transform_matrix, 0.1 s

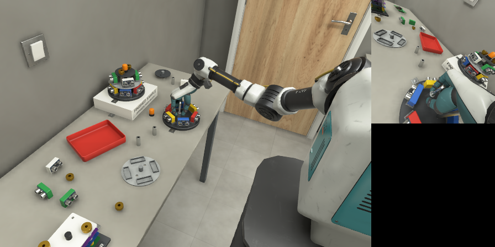R 516 -446 50, -5 13 -99, 86 50 2, 6, tips 16 32 125, 16 61 125, 7 45 62, -10 43 56, -22 42 51. Base. Camera 187 418 737, 25 -74 -63, -92 -38 7
matrix: -0.502 0.863 -0.048 0.516 0.854 0.504 0.130 -0.446 0.136 0.024 -0.990 0.050; gripper: 0.006; thumb: 0.016 0.032 0.125; index: 0.016 0.061 0.125; middle: 0.007 0.045 0.062; ring: -0.010 0.043 0.056; little: -0.022 0.042 0.051
base: 0.000 0.000 0.000

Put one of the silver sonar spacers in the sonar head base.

gripper: 0.011; thumb: 0.016 0.029 0.125; index: 0.016 0.064 0.125; ring: -0.010 0.044 0.055; little: -0.021 0.042 0.051
